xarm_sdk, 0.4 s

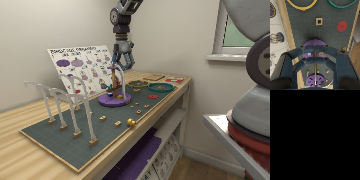R 663 -455 950, -1 0 -100, -80 60 0, 0, tips 19 -8 130, 18 6 130, -18 8 131, -18 -8 131. Base. Camera 641 311 1105, -4 -94 -33, -100 5 -2
arm.set_servo_cartesian([663.5, -455.1, 950.4, 179.8, -0.3, -127.2])
arm.set_gripper_position(0)
arm.move_thumb(18.5, -7.8, 129.9)
arm.move_index(18.4, 5.8, 129.8)
arm.move_middle(-18.4, 7.6, 130.7)
arm.move_ring(-18.4, -7.7, 130.7)
base.move(0.0, 0.0, 0.0)

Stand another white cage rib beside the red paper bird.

arm.set_gripper_position(89)
arm.move_thumb(18.5, -15.3, 130.8)
arm.move_index(18.4, 15.3, 130.7)
arm.move_middle(-18.4, 15.2, 130.2)
arm.move_ring(-18.4, -15.2, 130.3)
base.move(0.0, -0.1, 0.0)
